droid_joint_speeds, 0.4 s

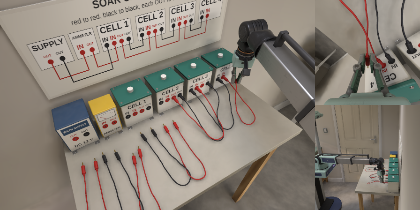R joints 18 97 196 212 -1 -92 18, 885 -280 86, 7 -5 -100, 59 80 0, 12. Torso joints 565. Base. Camera 441 306 629, 64 -29 -72, -47 -88 -6

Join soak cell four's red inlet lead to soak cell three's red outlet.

[-0.15, 0.02, -0.018, -0.019, 0.04, -0.01, -0.52, 1.00, 0.000, 0.000, 0.000, 0.000]
